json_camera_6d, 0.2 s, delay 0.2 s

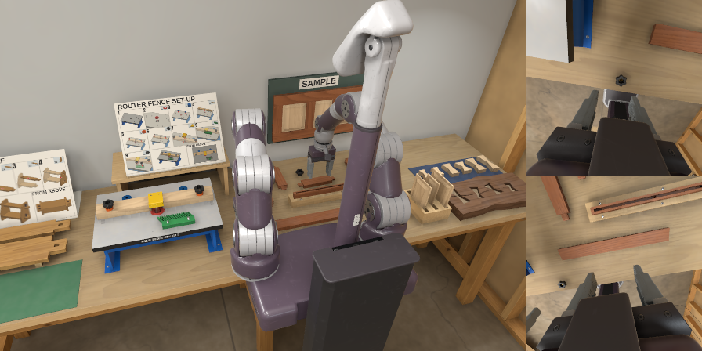R 222 -10 1543, -2 80 60, 96 -15 22, 68. L -56 177 1410, -2 79 61, 97 -14 21, 56. Base. Camera 1173, 1 -80 -60
{"right": {"position": [0.222, -0.010, 1.543], "rotation": [-0.265, -0.582, 0.769, 0.964, -0.147, 0.221], "gripper": 0.068}, "left": {"position": [-0.056, 0.177, 1.410], "rotation": [-0.253, -0.591, 0.766, 0.967, -0.139, 0.212], "gripper": 0.056}, "base": [0.000, 0.000, 0.000]}

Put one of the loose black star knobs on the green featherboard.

{"right": {"position": [0.223, -0.010, 1.543], "rotation": [-0.265, -0.582, 0.769, 0.964, -0.148, 0.221], "gripper": 0.068}, "left": {"position": [-0.026, 0.229, 1.444], "rotation": [-0.663, -0.461, 0.590, 0.749, -0.398, 0.530], "gripper": 0.056}, "base": [0.000, 0.000, 0.000]}
